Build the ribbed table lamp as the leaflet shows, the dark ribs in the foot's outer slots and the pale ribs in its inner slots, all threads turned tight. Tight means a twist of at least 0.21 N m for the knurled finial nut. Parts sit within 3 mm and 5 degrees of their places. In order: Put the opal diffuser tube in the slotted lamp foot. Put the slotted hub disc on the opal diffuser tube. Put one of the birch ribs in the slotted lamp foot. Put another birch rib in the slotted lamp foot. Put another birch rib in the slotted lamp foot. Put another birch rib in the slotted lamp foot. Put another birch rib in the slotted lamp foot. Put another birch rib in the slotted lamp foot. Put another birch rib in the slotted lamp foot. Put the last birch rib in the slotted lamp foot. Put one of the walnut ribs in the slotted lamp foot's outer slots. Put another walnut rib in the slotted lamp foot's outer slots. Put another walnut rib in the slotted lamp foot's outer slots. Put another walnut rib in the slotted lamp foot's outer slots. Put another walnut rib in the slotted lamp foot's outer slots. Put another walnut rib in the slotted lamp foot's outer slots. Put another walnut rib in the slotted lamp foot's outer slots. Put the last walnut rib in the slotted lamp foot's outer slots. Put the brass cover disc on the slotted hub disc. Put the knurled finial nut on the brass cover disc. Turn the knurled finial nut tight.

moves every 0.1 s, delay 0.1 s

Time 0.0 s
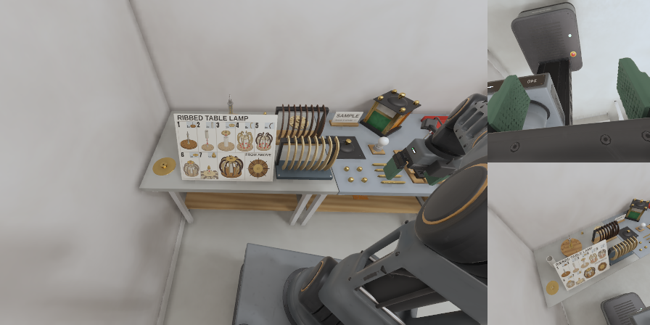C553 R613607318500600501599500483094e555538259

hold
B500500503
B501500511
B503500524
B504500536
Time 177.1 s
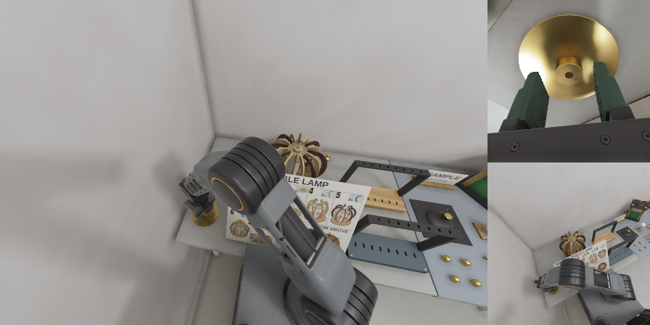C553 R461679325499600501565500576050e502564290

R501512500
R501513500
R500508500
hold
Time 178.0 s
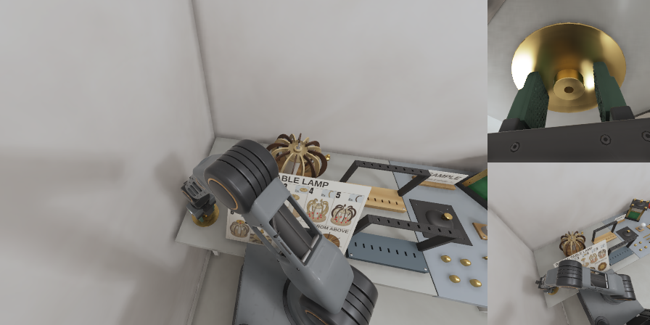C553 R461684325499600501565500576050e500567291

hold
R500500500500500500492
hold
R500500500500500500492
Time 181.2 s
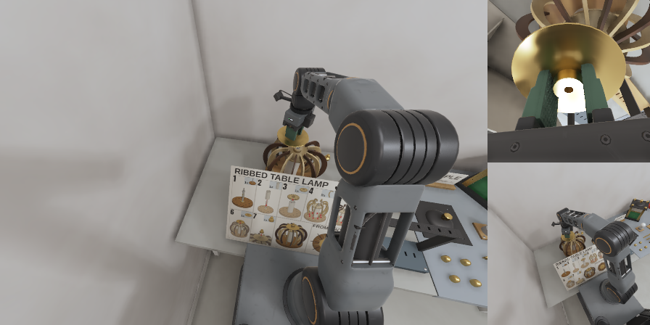C553 R550619371499600501568500574028e548547289

R518522504
R507518502
R500510500
hold
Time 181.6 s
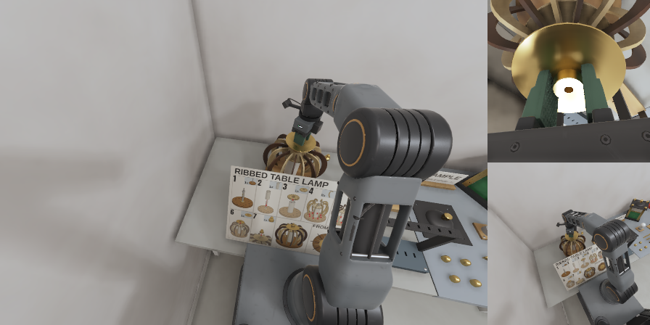C553 R555627372500600501567500574028e550548292

hold
hold
R500503501
R500507501
R500511500
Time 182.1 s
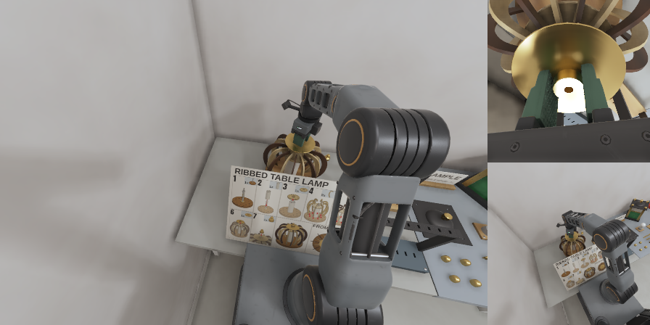C553 R555628372500600501567499574028e550549292

R500512500
R500514500
R500514500
R500508499
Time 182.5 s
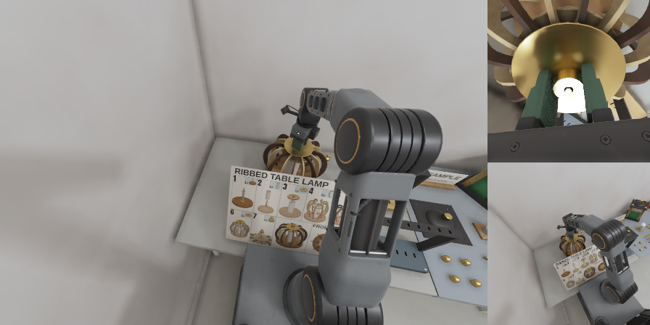C553 R555635372500600501567500574028e550550295

hold
hold
hold
R500501500500500500514
hold
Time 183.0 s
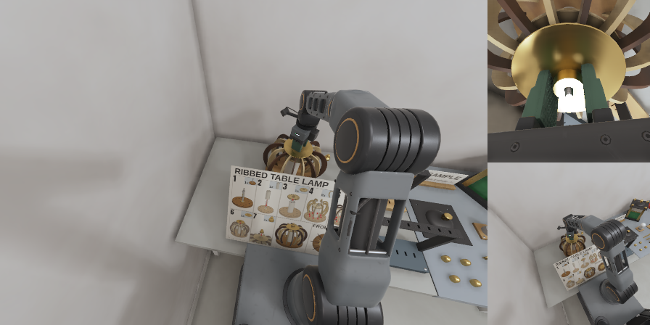C553 R555635372500600501567499574028e550550295

hold
hold
hold
hold
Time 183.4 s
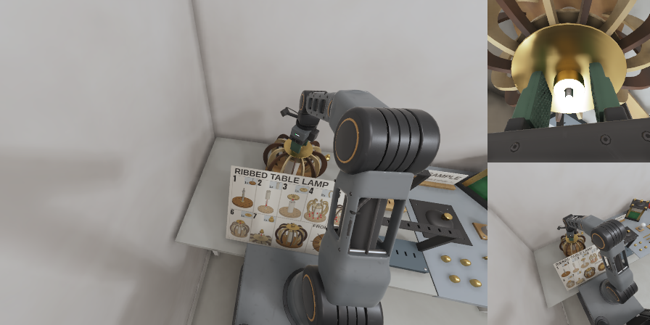C553 R555635372500600501567499574042e550550295

hold
hold
R500488500
R501477501
R507472503501501500500
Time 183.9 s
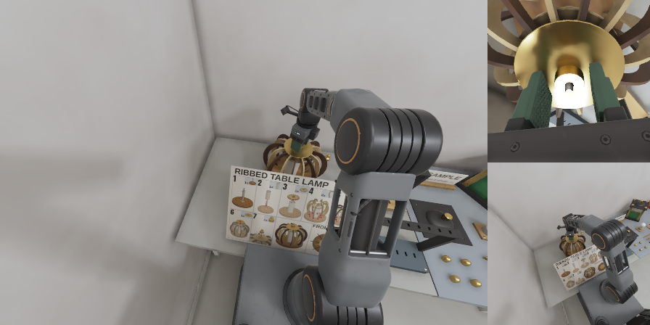C553 R555630372500600501567499574042e550549293

R515474507500503500506
R526484513500506500500
R536498520500508500500
R545513525500508500500
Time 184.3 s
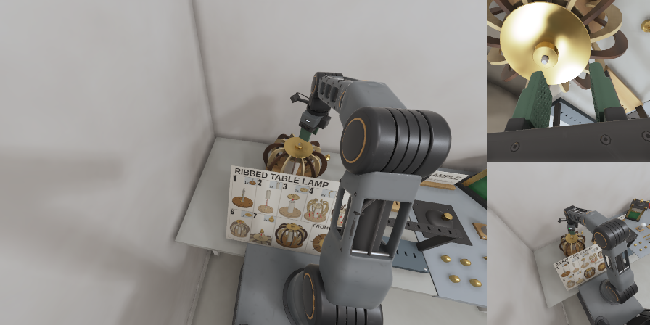C553 R566623378500600501573499568048e554552296

R548524527500508500500
R548531526500509500500
R546536525500509500500
R543541523501509500500
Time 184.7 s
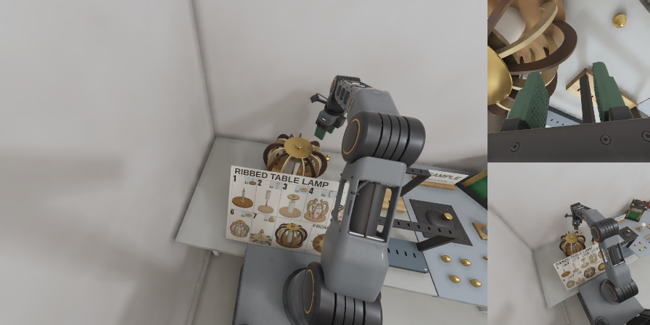C553 R584633388500600500580500559048e561562306

R540545521501509499500
R536550517501509499500
R530554513500509500500
R523553508500509500500
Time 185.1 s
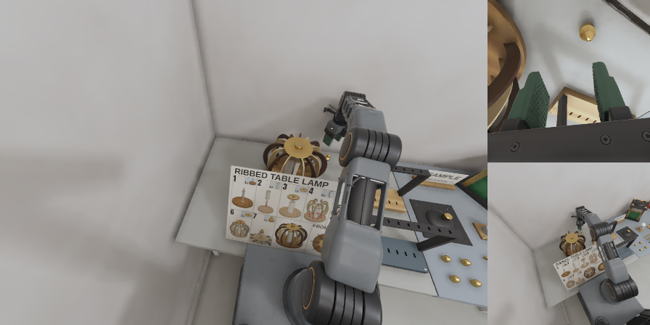C553 R602656396500600500589500546048e573587319

R516548505501507499500
R509536503501504499500
R503524502
R500512501
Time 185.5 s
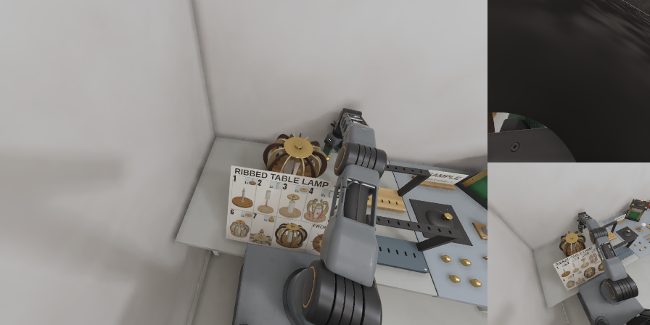C553 R607672398500600501592500540048e576598322

R499504500
hold
hold
R500503500
R500508500
